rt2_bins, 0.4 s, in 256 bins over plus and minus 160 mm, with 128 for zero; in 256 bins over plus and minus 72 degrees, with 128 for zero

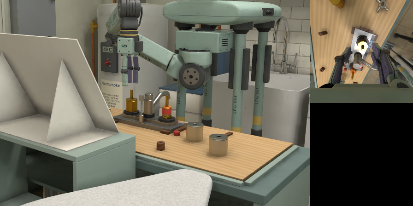R 584 -54 161, 1 0 -100, -95 -30 -1, 57. Camera 1732 893 412, -79 -57 -22, -59 81 2

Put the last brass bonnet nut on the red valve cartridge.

0 155 104 130 128 128 186 133
